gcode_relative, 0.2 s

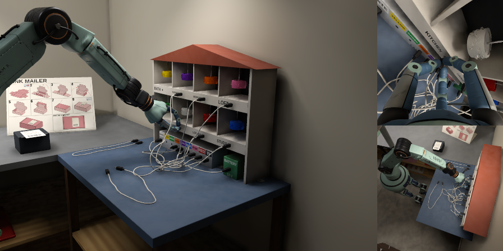R 707 89 126, 76 -7 -65, 24 -89 38, 9, tips 0 -7 146, 13 7 147, -9 13 146. Base. Camera -17 -975 454, 58 78 -24, 80 -59 1

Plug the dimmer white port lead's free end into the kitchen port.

G91 G1 X2.1 Y1.9 Z0.3 A0.2 B0.2 C-3.0 S0.0
